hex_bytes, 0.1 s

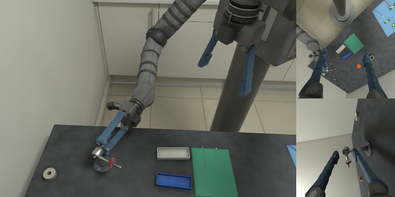R -137 637 413, -49 0 -87, 0 100 0, 48. L 192 392 462, 0 100 0, 57 0 -82, 124. Camera 1522, 0 72 70, 100 0 0

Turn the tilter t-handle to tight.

8018008008008008008148007FF800800800800000
